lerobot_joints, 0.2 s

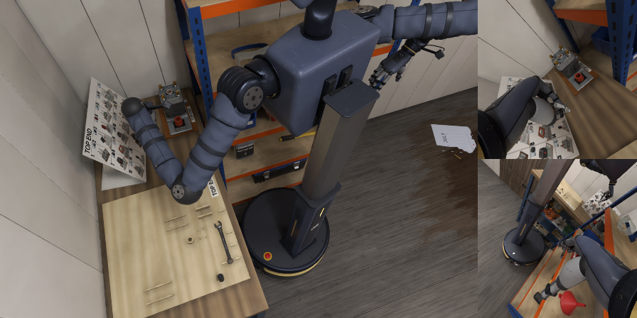R joints 72 143 -118 115 124 -70 -132, 17 -466 242, 0 0 -100, 13 99 0, 96, tips 15 -12 123, 21 106 124, 4 106 125, -13 107 122, -28 104 102. L joints -14 44 24 115 64 -77 -22, 414 408 244, -1 0 -100, -90 43 1, 1, tips 15 -34 124, 16 -56 125, 7 -45 63, -10 -42 56, -22 -42 51. Torso joints 932. Base. Camera -417 558 1135, 47 -30 -83, -58 -81 -4
{"right_j1.pos": 72.0, "right_j2.pos": 142.9, "right_j3.pos": -118.0, "right_j4.pos": 115.3, "right_j5.pos": 123.5, "right_j6.pos": -69.7, "right_j7.pos": -132.0, "right_grip.pos": 100, "right_thumb_x.pos": 15.0, "right_thumb_y.pos": -12.0, "right_thumb_z.pos": 123.1, "right_index_x.pos": 21.1, "right_index_y.pos": 105.7, "right_index_z.pos": 124.2, "right_middle_x.pos": 4.0, "right_middle_y.pos": 106.2, "right_middle_z.pos": 125.3, "right_ring_x.pos": -12.5, "right_ring_y.pos": 106.7, "right_ring_z.pos": 121.6, "right_little_x.pos": -28.1, "right_little_y.pos": 104.4, "right_little_z.pos": 102.2, "left_j1.pos": -13.8, "left_j2.pos": 44.2, "left_j3.pos": 24.1, "left_j4.pos": 115.4, "left_j5.pos": 63.9, "left_j6.pos": -76.9, "left_j7.pos": -22.1, "left_grip.pos": 1, "left_thumb_x.pos": 15.0, "left_thumb_y.pos": -34.0, "left_thumb_z.pos": 123.9, "left_index_x.pos": 16.0, "left_index_y.pos": -56.0, "left_index_z.pos": 125.5, "left_middle_x.pos": 6.7, "left_middle_y.pos": -44.8, "left_middle_z.pos": 63.2, "left_ring_x.pos": -10.1, "left_ring_y.pos": -42.4, "left_ring_z.pos": 56.0, "left_little_x.pos": -21.9, "left_little_y.pos": -41.8, "left_little_z.pos": 50.8, "t1.pos": 932.1, "forward.pos": 0.0, "left.pos": 0.0, "turn_left.pos": 0.0}

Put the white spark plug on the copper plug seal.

{"right_j1.pos": 72.0, "right_j2.pos": 142.9, "right_j3.pos": -117.9, "right_j4.pos": 115.2, "right_j5.pos": 123.6, "right_j6.pos": -69.8, "right_j7.pos": -132.1, "right_grip.pos": 100, "right_thumb_x.pos": 14.9, "right_thumb_y.pos": -11.9, "right_thumb_z.pos": 123.1, "right_index_x.pos": 21.1, "right_index_y.pos": 105.6, "right_index_z.pos": 124.3, "right_middle_x.pos": 3.9, "right_middle_y.pos": 106.2, "right_middle_z.pos": 125.3, "right_ring_x.pos": -12.6, "right_ring_y.pos": 106.7, "right_ring_z.pos": 121.6, "right_little_x.pos": -28.1, "right_little_y.pos": 104.4, "right_little_z.pos": 102.2, "left_j1.pos": -3.8, "left_j2.pos": 43.8, "left_j3.pos": 14.6, "left_j4.pos": 113.6, "left_j5.pos": 58.4, "left_j6.pos": -77.3, "left_j7.pos": -15.7, "left_grip.pos": 0, "left_thumb_x.pos": 16.0, "left_thumb_y.pos": -47.1, "left_thumb_z.pos": 119.3, "left_index_x.pos": 18.3, "left_index_y.pos": -42.7, "left_index_z.pos": 120.4, "left_middle_x.pos": 6.7, "left_middle_y.pos": -44.8, "left_middle_z.pos": 63.1, "left_ring_x.pos": -10.4, "left_ring_y.pos": -42.3, "left_ring_z.pos": 56.3, "left_little_x.pos": -21.4, "left_little_y.pos": -41.3, "left_little_z.pos": 51.1, "t1.pos": 931.7, "forward.pos": 0.1, "left.pos": 0.0, "turn_left.pos": 0.0}
